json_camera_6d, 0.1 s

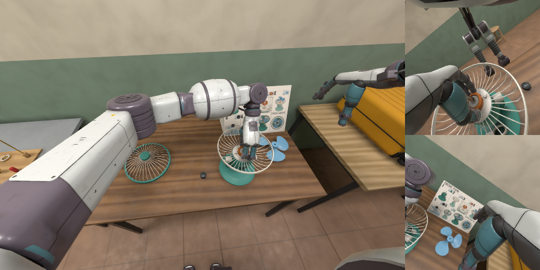R 463 -101 530, 0 64 77, -7 -77 64, 119, tips 21 -14 152, 30 130 154, 6 130 155. L 193 69 676, 3 64 77, -7 -77 64, 43, tips 22 -25 153, 34 -90 155, 9 -89 155. Camera 758, 0 -64 -77
{"right": {"position": [0.463, -0.101, 0.530], "rotation": [-0.997, 0.055, -0.045, -0.071, -0.766, 0.639], "gripper": 0.119, "thumb": [0.021, -0.014, 0.152], "index": [0.030, 0.130, 0.154], "middle": [0.006, 0.130, 0.155]}, "left": {"position": [0.193, 0.069, 0.676], "rotation": [-0.997, 0.070, -0.023, -0.068, -0.769, 0.636], "gripper": 0.043, "thumb": [0.022, -0.025, 0.153], "index": [0.034, -0.090, 0.155], "middle": [0.009, -0.089, 0.155]}}

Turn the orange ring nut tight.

{"right": {"position": [0.463, -0.101, 0.529], "rotation": [-0.997, 0.054, -0.046, -0.071, -0.768, 0.637], "gripper": 0.119, "thumb": [0.021, -0.014, 0.152], "index": [0.030, 0.130, 0.154], "middle": [0.006, 0.130, 0.155]}, "left": {"position": [0.195, 0.069, 0.674], "rotation": [-0.960, -0.210, 0.184, 0.279, -0.745, 0.605], "gripper": 0.029, "thumb": [0.021, -0.037, 0.151], "index": [0.033, -0.084, 0.154], "middle": [0.009, -0.084, 0.153]}}
